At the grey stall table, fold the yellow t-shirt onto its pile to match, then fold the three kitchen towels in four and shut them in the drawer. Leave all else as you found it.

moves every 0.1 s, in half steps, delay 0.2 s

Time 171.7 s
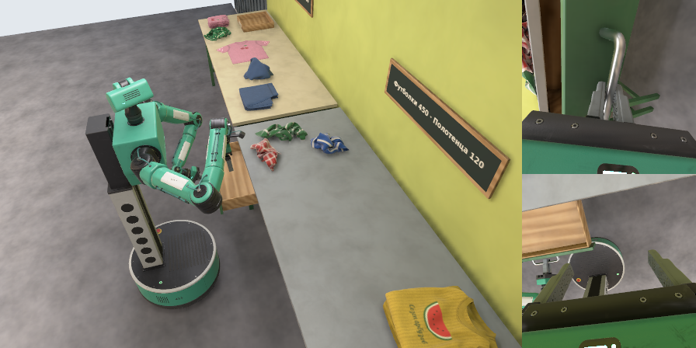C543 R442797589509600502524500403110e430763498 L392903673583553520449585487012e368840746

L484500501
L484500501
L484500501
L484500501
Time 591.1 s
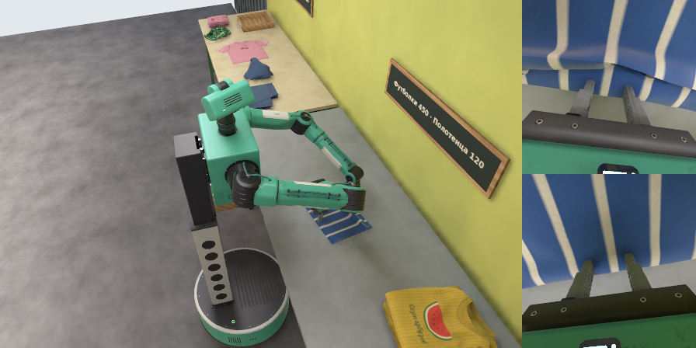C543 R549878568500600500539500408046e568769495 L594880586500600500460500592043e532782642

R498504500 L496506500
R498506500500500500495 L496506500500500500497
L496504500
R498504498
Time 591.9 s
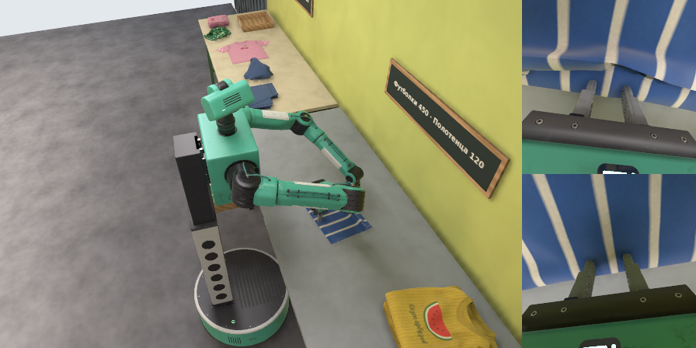C543 R549879568500600501539500408041e568769495 L594880586500600500460500592037e532782642

R498504498
hold
R498504498498500500497
hold
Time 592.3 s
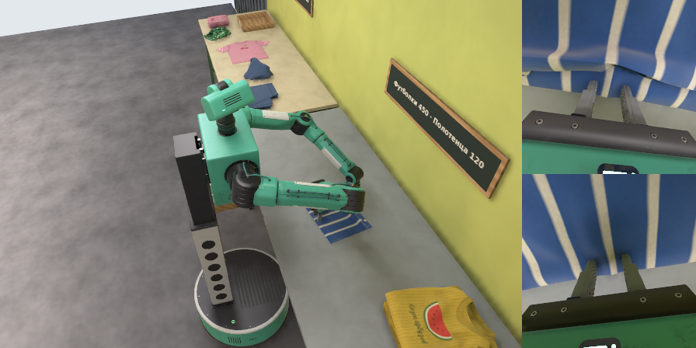C543 R549879568500600501539501408037e568769495 L594880586500600500460500592035e532782642

hold
R498502498500500500497 L498504500500500500495
hold
R500504498500500500497 L496506500500500500497
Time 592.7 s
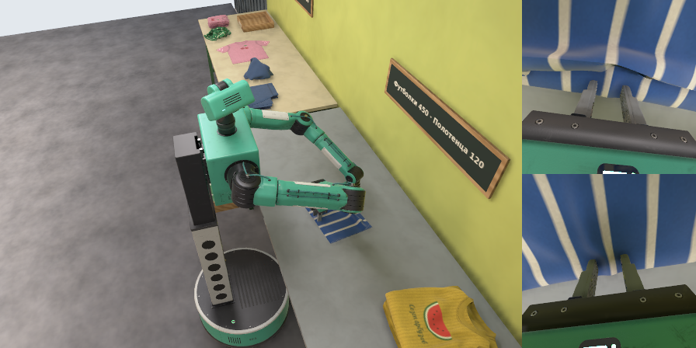C543 R549879568500600500539500408032e568769495 L594880586500600500460500592033e532782642

hold
R498504498500500500497 L496504500500500500497
hold
R498504500498500500494 L498504500500500500495
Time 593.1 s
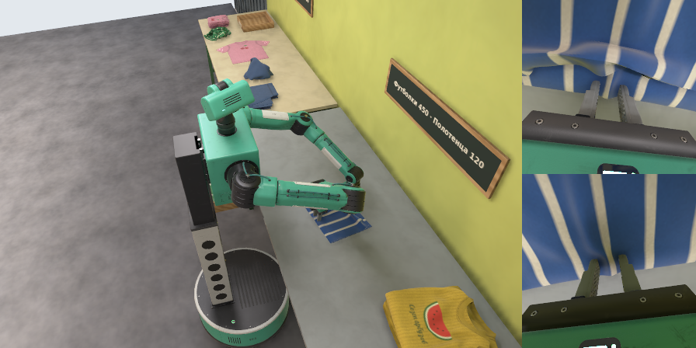C543 R549879568500600501539500408027e568769495 L594880586500600500460500592025e532782642

hold
R498504500500500500494 L496506502500500500494
hold
R498504498500500502494 L496504502500500500495
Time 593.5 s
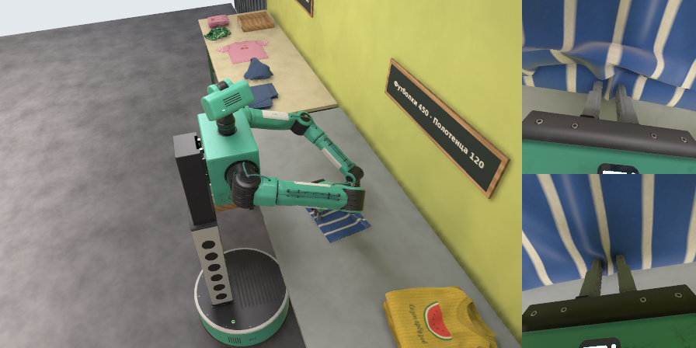C543 R549879568500600500539500408016e568769495 L594880586500600500460500592015e532782642

hold
R498504498500502500496 L498506500500500500497
hold
R498504498500500500495
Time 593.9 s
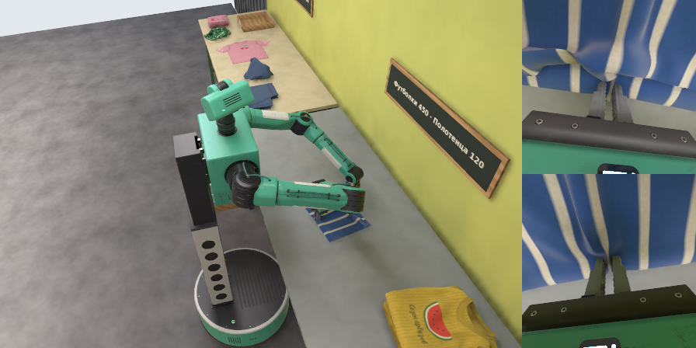C543 R549879568500600500539501408006e568769495 L594880586500600500460500592006e532782642

L496504502
hold
hold
hold
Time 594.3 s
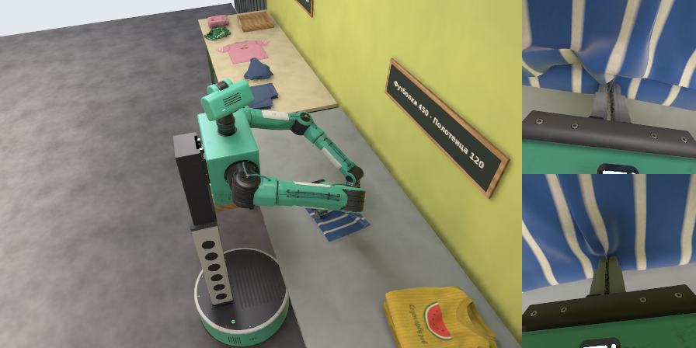C543 R549879568500600501539501408003e568769495 L594880586500600500460500592006e532782642

L498506500
hold
hold
L498504500
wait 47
R498498498 L498498500
R498488498 L498490502
R498474500498500500500 L498478502500498500495
R496464500 L496468500
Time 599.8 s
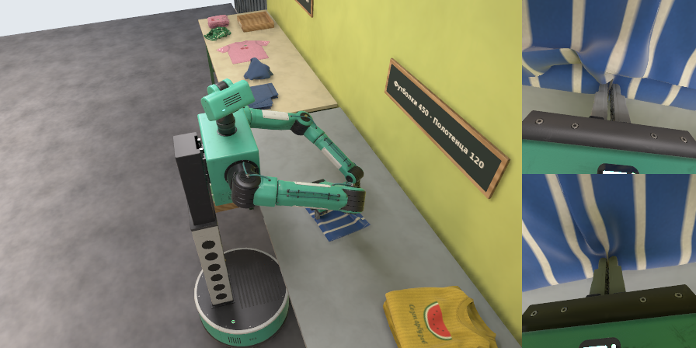C543 R549878568500600501539501408003e568769495 L594879586500600500460500592005e532782642

R496462500 L496464500
R496460500 L498464500
R498460500 L500464500
R498464500 L498468500
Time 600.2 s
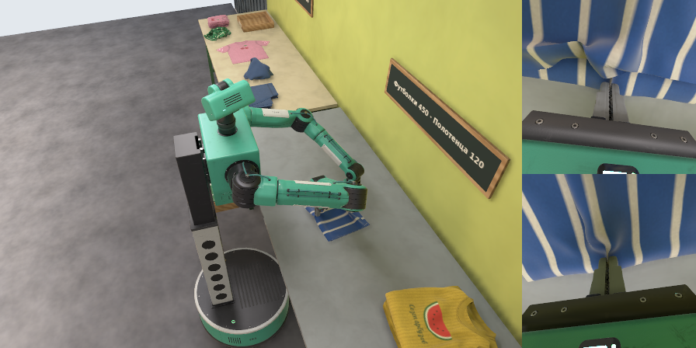C543 R549871568500600500539500408003e568765494 L594873586500600500459500591002e532779644

R500472500 L498474502
R498480500 L498482500
L498490500
hold
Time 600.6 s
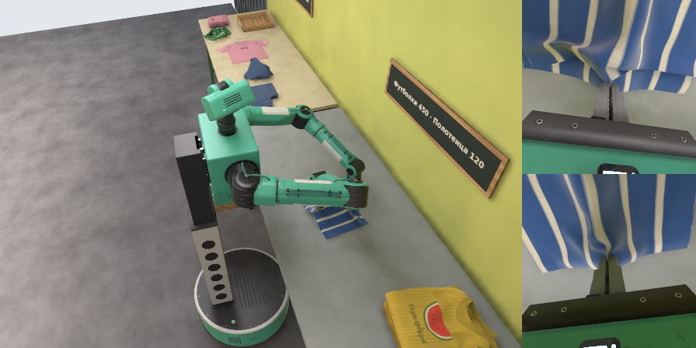C543 R549865568500600500539500408003e569761492 L594868586500600500459500591002e532776646

L498498500
R498498500
R498496500 L498496500
R496488500 L498488500500502500500
R496478500 L496476500e504488500
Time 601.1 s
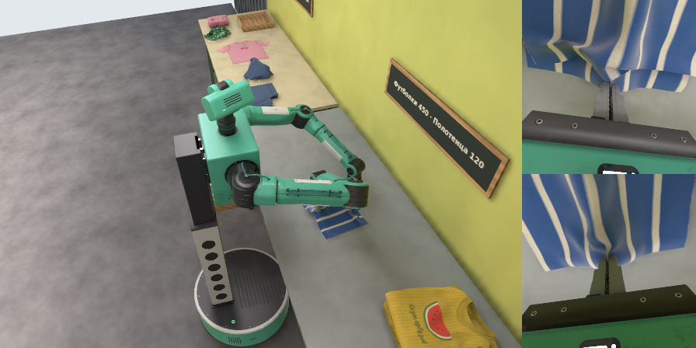C543 R549864568500600500539500408003e569760492 L594867586500600500459500591002e532775647

R496468500500502500500 L496466498500502500500e502476506
R494460500 L498460498500502500500
R492456503498502500500 L496456498498504500500
R492452503498502500500 L496450498
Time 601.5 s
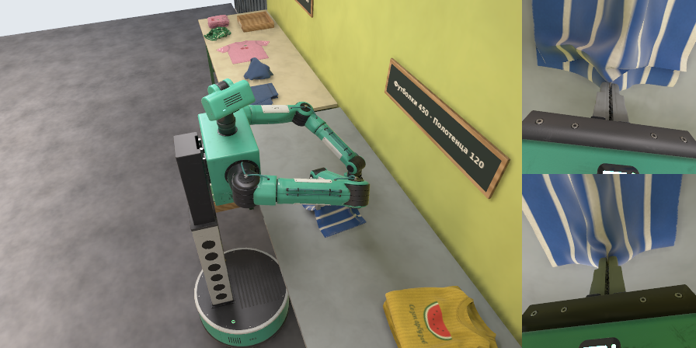C543 R549859568500600500538500408003e569757491 L594862586500600500461500592002e533772648

R488452503500502500500 L494450498500504500500
R488452503500504500500e502470496 L494450496500504500500
R486454501500504500500e500468500 L492450495500506500500e504486500
R484452503500506500500 L490452495500506500500e501474508
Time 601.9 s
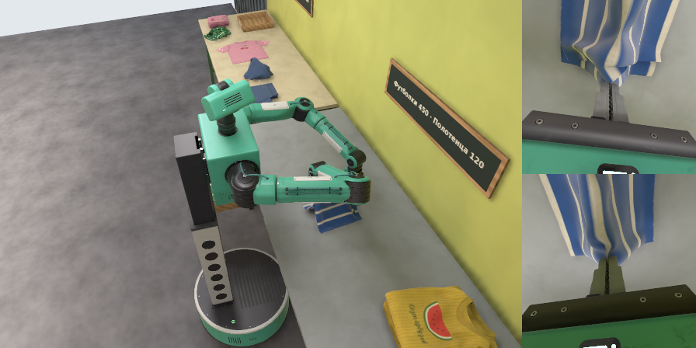C543 R547850568500600500537500407003e570752490 L593853586500600500463500593002e533767650

R480454503500506500500 L486454495500508500500e502472506
R478454501500508500500 L486452495500508500500e501470508
R476456502500508502500 L481452491500508500500
R472460500498508502500 L477456492500508500500
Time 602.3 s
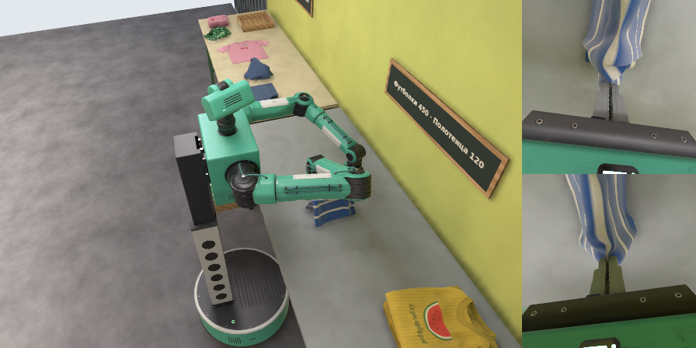C543 R544840569500600500533500406003e569745490 L591843585500600499468501595002e533761653

R470460500498506500500 L475456490500508500500
R468462502500506500500 L473460490500508500500
R468468500500506500500 L473466490500506500500
R468476498500506500500 L473472490500506500500
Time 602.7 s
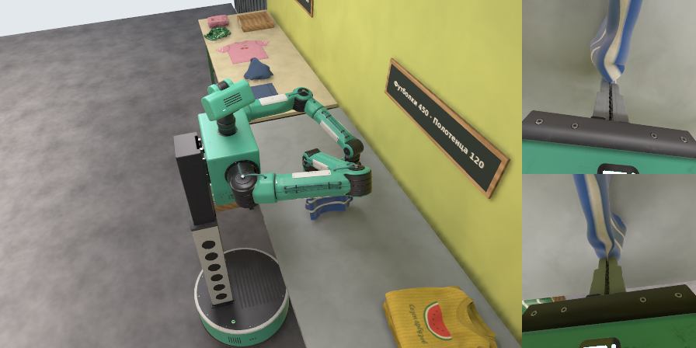C543 R539832569500600500528500404003e569740490 L587834583500600499473501596002e532756655

R474482498500504500500 L477480492
R480486497 L481486493500504500500
R488492499
L496496500
